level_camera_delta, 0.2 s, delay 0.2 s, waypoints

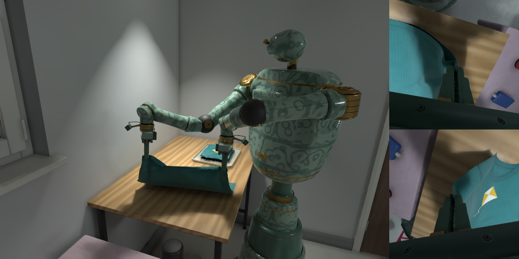R -220 466 1071, -3 99 -13, -25 12 96, 5. L 144 507 1033, -6 99 -14, -30 -15 -94, 3. Base. Camera 704, 0 30 95, 100 -2 0

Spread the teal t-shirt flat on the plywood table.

R500481499500500500501 L500481500502499499497 B500500500
